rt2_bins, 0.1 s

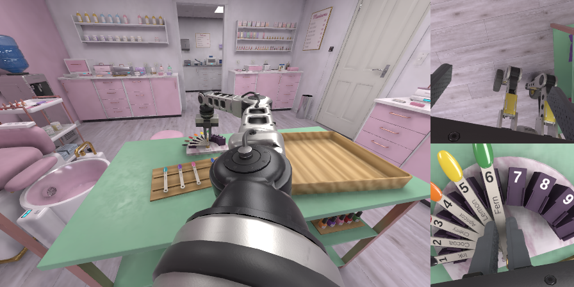R 269 -733 64, 3 -10 -99, -97 -26 0, 11. L 440 260 354, 0 0 -100, 0 -100 0, 110. Base. Head -76 31. Camera 62 -87 428, 21 -83 -52, -97 -25 0

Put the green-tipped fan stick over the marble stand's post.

0 128 128 127 128 128 128 255 128 128 128 128 128 128 0 128 128 128 128 128
